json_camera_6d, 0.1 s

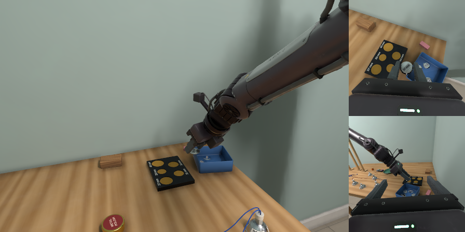R 230 -50 751, -79 30 -53, -60 -23 77, 110. L 62 97 663, -36 57 74, 82 -20 54, 36. Camera 392, -1 -95 -33
{"right": {"position": [0.230, -0.050, 0.751], "rotation": [-0.105, -0.926, -0.362, -0.601, -0.231, 0.765], "gripper": 0.110}, "left": {"position": [0.062, 0.097, 0.663], "rotation": [-0.457, -0.797, 0.395, 0.815, -0.198, 0.545], "gripper": 0.036}}

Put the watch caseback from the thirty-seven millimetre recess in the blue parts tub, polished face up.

{"right": {"position": [0.230, -0.050, 0.750], "rotation": [-0.104, -0.926, -0.362, -0.601, -0.232, 0.765], "gripper": 0.110}, "left": {"position": [0.098, 0.094, 0.685], "rotation": [-0.359, -0.817, 0.451, 0.892, -0.158, 0.424], "gripper": 0.033}}
